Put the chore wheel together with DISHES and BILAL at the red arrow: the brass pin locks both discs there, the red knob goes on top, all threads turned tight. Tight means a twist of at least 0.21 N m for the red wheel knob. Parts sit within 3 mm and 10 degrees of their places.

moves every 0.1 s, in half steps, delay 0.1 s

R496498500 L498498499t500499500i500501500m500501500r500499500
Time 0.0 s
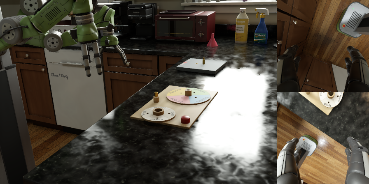C521 R456570503507600506514505401126t518426647i518574647m482574647r482426647e386538525 L458605643502600497400503508126t518574647i518426647m482426647r482574647e385571640

R491500491 L500496491500502500500t500494500i500506500m500506500r500494500
R486502475 L504494479500506500500t500488500i500512500m500512500r500488500
R465506458498502499500 L512490463498522499500t500489500i500512500m500512500r500488500
R438514444496504498500 L519486449494542499500t500491500i500511500m500511500r500489500
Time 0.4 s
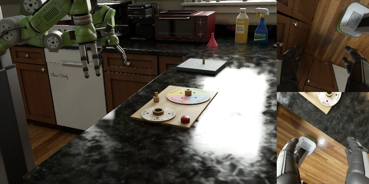C521 R454570499507600506514505401126t518426647i518574647m482574647r482426647e385538524 L459604641502600497401502512113t518565647i518435647m482435647r482565647e385571640

R414522439494510499500 L520486447492556498500t500494500i500511500m500511500r500489500
R402526442490516497500 L518488451491566496500t500495500i500511500m500511500r500489500
R396528448487520495500 L517492457489570495500t500495500i500511500m500511500r500489500
R395528451484522496500 L516492459489570495500t500493500i500511500m500511500r500489500
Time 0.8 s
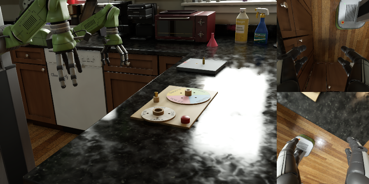C521 R437575486510599499505499400126t518426647i518574647m482574647r482426647e373546522 L463602629501600491415505553091t518556647i518449647m482449647r482551647e390568638

R395530454484524496500 L516492459490570493500t500492500i500511500m500511500r500489500
R396532452487526495500e462532508 L516492459489570490500t500491500i500512500m500512500r500488500e524502492
R395532451487526495500 L514492458488568489500t500491500i500512500m500512500r500488500
R395532451484524492500 L514492455488568487500t500491500i500512500m500512500r500488500
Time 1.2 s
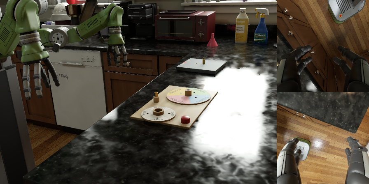C521 R415581476513598487487488401126t518426647i518574647m482574647r482426647e356558525 L467601620499599484454514587068t518546647i518462647m482462647r482538647e395566637

R394530453484524492500 L511490456488568487500t500492500i500505500m500505500r500495500
R394530453486524493500 L510492458487568487500t500489500i500505500m500505500r500495500
R397530455488520492500 L508492457488568485500i500501500m500501500r500499500
R402530455490518493500 L506490456488568483500t500492498i500515496m500515496r500485496
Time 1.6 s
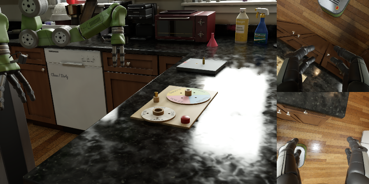C521 R393588465517595473470479407126t518426647i518574647m482574647r482426647e343572529 L470599610497597476504524597047t518534647i518471647m482471647r482529647e399564635

R414526461493512496500 L506490456487568482500t500498500i500502500m500502500r500498500
R432520470496508500500 L505490458486568479500t500495499i500505499m500505499r500495499
R456514480497504501500 L505492460486566479500t500498500i500494501m500494501r500506501
R474508489 L503492459487566478500
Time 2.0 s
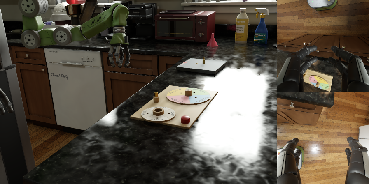C521 R376593457518593467462476411126t518426647i518574647m482574647r482426647e334581531 L472597599496595468559529575035t518527646i518476646m482476646r482524646e402563633

R487502495 L500492460487566478500t500500501i500496501m500496501r500504501
L499490462485564477500
L498490463486564475500
L500492464487564473500
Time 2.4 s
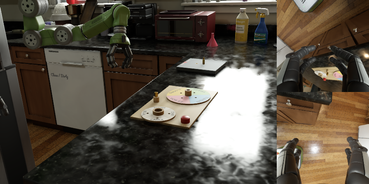C521 R374593456518593467462476411126t518426647i518574647m482574647r482426647e333582531 L472596591494592462588523541039t518527647i518472647m482472647r482528647e404562631

L502492461485562472500
L502492456484560474500
L503490454487548478500
L505492458492532485500
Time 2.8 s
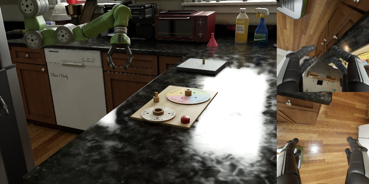C521 R374593456518593467462476411126t518426647i518574647m482574647r482426647e333582531 L473594582492589455600506495039t518527647i518472647m482472647r482528647e406561629

L505494469496516491500
L503496481498506495500
L500498491
hold
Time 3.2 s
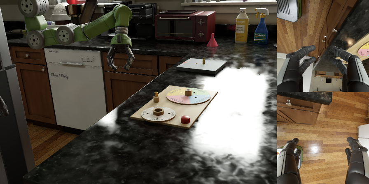C521 R374594456518593467462476411126t518426647i518574647m482574647r482426647e333582531 L474593575493588454599500484039t518527647i518472647m482472647r482528647e408561626

L499498502
hold
hold
hold
hold
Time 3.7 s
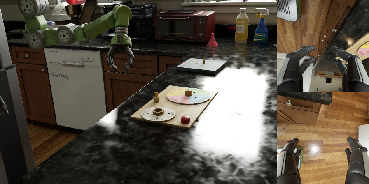C521 R374594456518593467462476411126t518426647i518574647m482574647r482426647e333582531 L474593575493588454599500484039t518527647i518472647m482472647r482528647e408561626

R496498503 L496496503
hold
hold
R499498502
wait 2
B505500500
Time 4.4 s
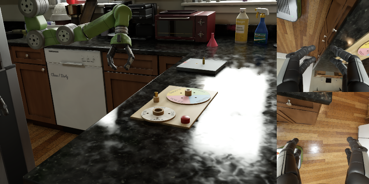C521 R374593456518593467462476411126t518426647i518574647m482574647r482426647e333582531 L474593576493588454599500484039t518527647i518472647m482472647r482528647e408561626

B512500500
B520500500
B528500501
R505502498500500500500 B536500501
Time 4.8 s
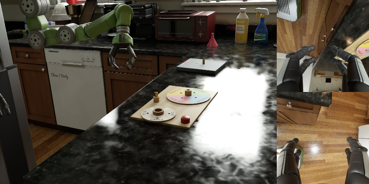C521 R377593455518593467462476411126t518426647i518574647m482574647r482426647e338582529 L477592574493588454599500484039t518527647i518472647m482472647r482528647e412561624

B542499501
B547499501
B550499501
B553500501
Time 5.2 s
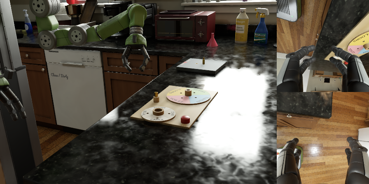C521 R394593447518593467462476411126t518426647i518574647m482574647r482426647e353582521 L493593566493588454599500485039t518527647i518472647m482472647r482528647e428561617

B556500501
B556500501
B555499501
B553499501
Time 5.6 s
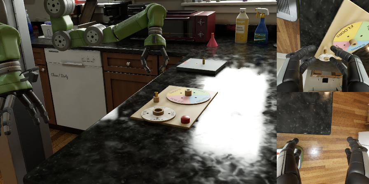C521 R416593436518593467462476411126t518426647i518574647m482574647r482426647e374582510 L515593556493588454599500485039t518527647i518472647m482472647r482528647e448561606

B550499501
L495498502 B545500500
B540500500
B533500501
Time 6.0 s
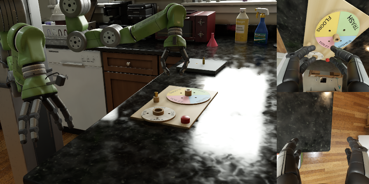C521 R437594425518593467463476410126t518426647i518574647m482574647r482426647e397582499 L536593546493588454599500485039t518527647i518472647m482472647r482528647e471561595

B526500501
B518500500
B510500500
hold
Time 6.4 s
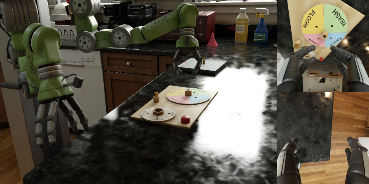C521 R447594421518593467463476410126t518426647i518574647m482574647r482426647e405582496 L545593541493588454599500485039t518527647i518472647m482472647r482528647e478561592

hold
hold
hold
hold
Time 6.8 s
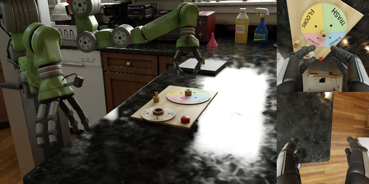C521 R446593422518593467463476410126t518426647i518574647m482574647r482426647e405582496 L545593542493588454599500485039t518527647i518472647m482472647r482528647e479561592

hold
hold
hold
hold
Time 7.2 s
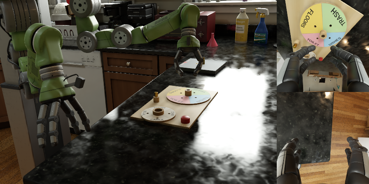C521 R447594421518593467463476410126t518426647i518574647m482574647r482426647e405582495 L545593541493588454599500485039t518527647i518472647m482472647r482528647e479561592

L496514498
L499532493
L501556489500502500500
L499572488
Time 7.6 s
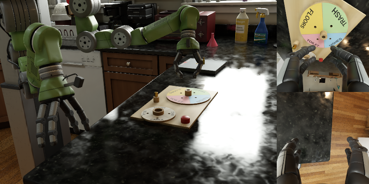C521 R447593421518593467463476410126t518426647i518574647m482574647r482426647e405582495 L545596541493588454599500485039t518527647i518472647m482472647r482528647e479563591

L496568494498502499500
L497552501
L498532504
L497518501
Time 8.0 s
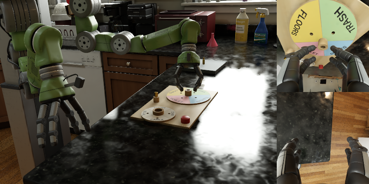C521 R447593421518593467463476410126t518426647i518574647m482574647r482426647e405582495 L545610539492588453599500483039t518527647i518472647m482472647r482528647e477569591

hold
hold
hold
hold
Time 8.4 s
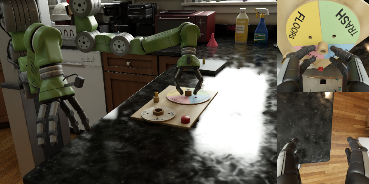C521 R447593421518593467463476410126t518426647i518574647m482574647r482426647e405582495 L545613539493588453599500484039t518527647i518472647m482472647r482528647e477570591

hold
Lt500494500i500506500m500506500r500494500
Lt500488500i500512500m500512500r500488500
L499500502t500487500i500512500m500512500r500488500
Lt500496498i500506498m500506498r500494498
Lt500486494i500521491m500518492r500482492
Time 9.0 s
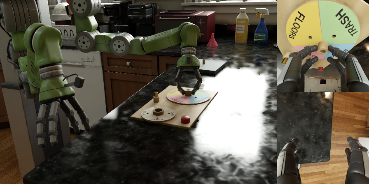C521 R447593421518593467463476410126t518426647i518574647m482574647r482426647e405582495 L545613539493588453599500484023t518519648i518479648m482481647r482518647e477570591

Lt500476487i500535481m500530483r500470483
Lt500471485i500540477m500532480r500468480
Lt500472485i500540477m500524485r500476485
L499490502t500470485i500542476m500525485r500475485
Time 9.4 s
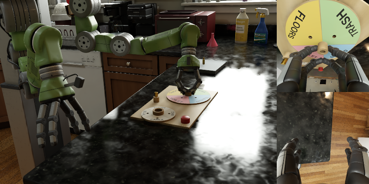C521 R447593421518593467463476410126t518426647i518574647m482574647r482426647e405582495 L545613539493588453599500484020t518517646i518481646m482495641r482505641e477571591

L499476502
L498452504500498500500
L500426504500496500500
L508420524500482500500
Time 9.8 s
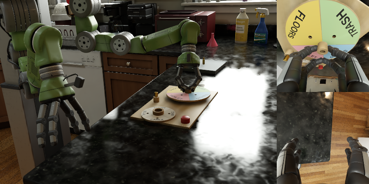C521 R447593421518593467463476410126t518426647i518574647m482574647r482426647e405582495 L545608539493588453599500484020t518517646i518481646m482495641r482505641e477569591

L520436555500460500500
L528462574500442500500
L528482577500432500500
L527494572499430502500
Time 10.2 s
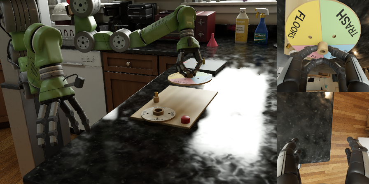C521 R447593421518593467463476410126t518426647i518574647m482574647r482426647e405582495 L550594551509588453598499517020t518517646i518481646m482495641r482505641e474568596

L526498569501428503500
L526500569502428501500
L526500569503428499500
L525500571500428500500
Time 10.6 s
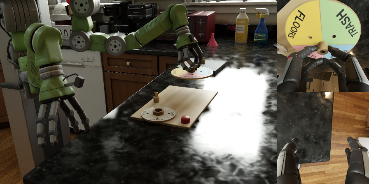C521 R447593421518593467463476410126t518426647i518574647m482574647r482426647e405582495 L557594566531588464576500565020t518517646i518481646m482495641r482505641e469573599

L524498573500428500500
L524498573502428501500
L525498571502428501500
L524498573501428498500
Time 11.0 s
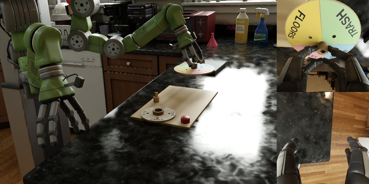C521 R447593421518593467463476410126t518426647i518574647m482574647r482426647e405582495 L563594582544588485532500595020t518517646i518481646m482495641r482505641e468576600

L522498572501428498500
L521498573502432501500
L522498576502440501500
L522498572500454500500
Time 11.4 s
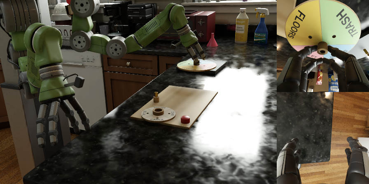C521 R447593421518593467463476410126t518426647i518574647m482574647r482426647e405582495 L568594598546588509481500598020t518517646i518481646m482495641r482505641e473575600

L518498558500472500500e521488511
L511498544502486501500e513490509
L505496525e508496506
L500498513e504500504
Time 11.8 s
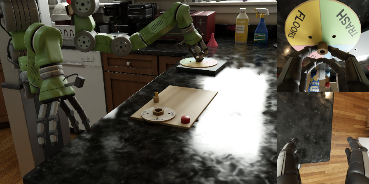C521 R447593421518593467463476410126t518426647i518574647m482574647r482426647e405581496 L572594609543589517464500593020t518517646i518481646m482495641r482505641e476573602

Le501500503
hold
L498498499
hold
hold
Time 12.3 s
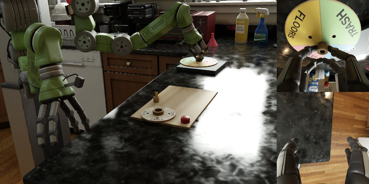C521 R447593421518593467463476410126t518426647i518574647m482574647r482426647e405582496 L572594611543588518464499593020t518517646i518481646m482495641r482505641e476573603

L504498515498496499500
L509498531498490499500
L513498549500472500500
L516498562500452500500
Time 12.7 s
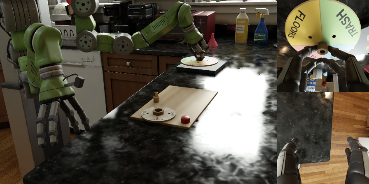C521 R447593421518593467463476410126t518426647i518574647m482574647r482426647e405582496 L574595615542588520458500591020t518517646i518481646m482495641r482505641e477573603

L519498565500438500500
L517498564501430498500
L514496565501428498500
L514496565501428498500
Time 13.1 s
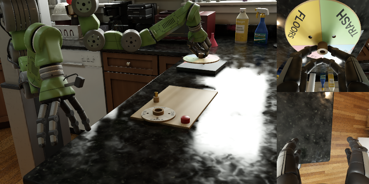C521 R447593421518593467463476410126t518426647i518574647m482574647r482426647e405582496 L578595630529588537422500562020t518517646i518481646m482495641r482505641e487569605

L513496563498426499500
L514498561498428499500
L514498561501432498500
L515500559501438498500
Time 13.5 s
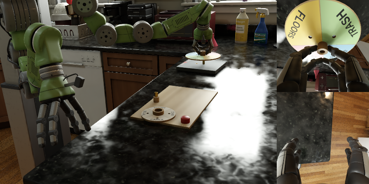C521 R447593421518593467463476410126t518426647i518574647m482574647r482426647e405582496 L581595643506589546401500513020t518517646i518481646m482495641r482505641e500560609

L513504554501456498500
L511508546501476498500t500471485i500543475m500525484r500475484
L506510528
L503506513499500497500
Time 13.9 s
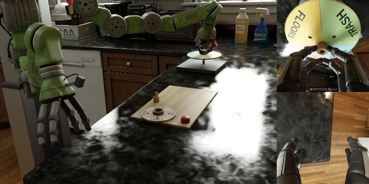C521 R447593422518593467463476410126t518426647i518574647m482574647r482426647e405582496 L584597655493588546401500484020t518517646i518481646m482495641r482505641e512550615

L498502504
hold
hold
R498500499
